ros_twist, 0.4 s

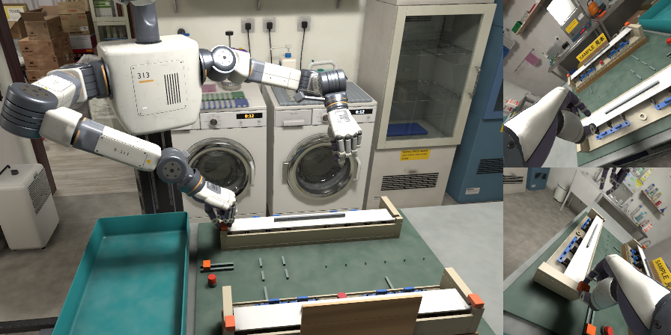R 522 28 96, 2 5 -100, 38 92 5, 5, tips 15 33 124, 15 61 125, 7 45 63, -10 41 57, -22 42 51. L 552 370 214, 11 1 -99, -94 31 -11, 7, tips 15 -31 124, 15 -62 125, 6 -43 74, -10 -40 66, -22 -39 59. Camera 1311 -283 717, -79 39 -47, 45 89 -1

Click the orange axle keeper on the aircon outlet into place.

right_twist: {linear: {x: 0.000, y: 0.000, z: 0.000}, angular: {x: 0.00, y: 0.00, z: 0.00}}
right_gripper: {position: 0.013}
right_thumb: {thumb_x: -0.003, thumb_y: -0.043, thumb_z: 0.010}
right_index: {index_x: -0.004, index_y: 0.040, index_z: 0.009}
right_middle: {middle_x: 0.000, middle_y: 0.000, middle_z: 0.003}
right_ring: {ring_x: 0.002, ring_y: 0.000, ring_z: 0.003}
right_little: {little_x: -0.001, little_y: 0.000, little_z: 0.003}
left_twist: {linear: {x: 0.000, y: 0.000, z: 0.000}, angular: {x: 0.00, y: 0.00, z: 0.00}}
left_gripper: {position: 0.007}
left_thumb: {thumb_x: 0.000, thumb_y: 0.000, thumb_z: 0.000}
left_index: {index_x: 0.000, index_y: 0.000, index_z: 0.000}
left_middle: {middle_x: 0.000, middle_y: 0.000, middle_z: 0.000}
left_ring: {ring_x: 0.000, ring_y: 0.000, ring_z: 0.000}
left_little: {little_x: 0.000, little_y: 0.000, little_z: 0.000}
